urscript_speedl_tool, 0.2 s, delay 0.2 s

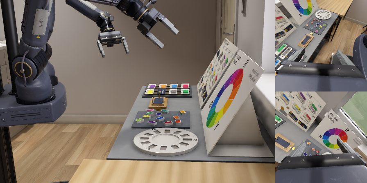R 112 132 1324, 72 69 -7, 41 -50 -76, 110. L -117 220 1619, 27 68 -69, -95 5 -32, 110. Camera 453, -1 25 97, 100 4 0

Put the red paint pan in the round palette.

speedl(in_tool([-0.156, -0.002, 0.122, 0.33, -0.57, 1.07]), a=5) # right
rq_move(0) # right
speedl(in_tool([0.000, 0.000, 0.000, 0.00, 0.00, 0.00]), a=5) # left
rq_move(0) # left
